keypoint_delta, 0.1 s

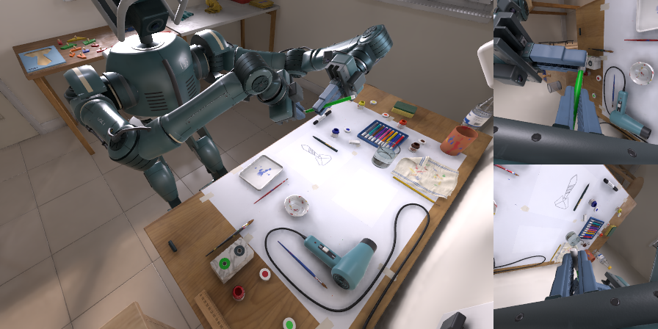R 139 357 496, 61 70 37, -2 -45 89, 8. L 183 335 483, -65 55 -53, 58 80 12, 7. Base. Camera 674, 0 75 66, 100 0 0

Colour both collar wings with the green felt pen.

R500501500499498507500505493 L512490495496494500505506502 B500500500
